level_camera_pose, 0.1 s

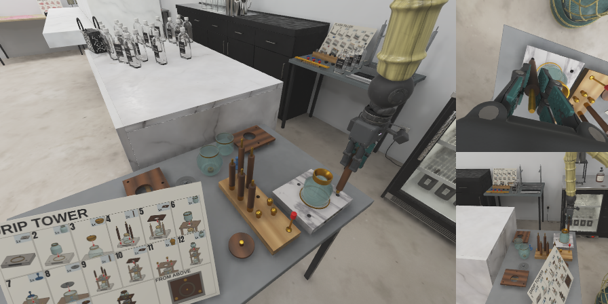R 380 433 478, 0 100 1, -84 1 -55, 18. Camera 1382, 0 64 77, 100 0 0
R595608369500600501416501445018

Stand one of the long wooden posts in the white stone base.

R595609369500600501417501444000
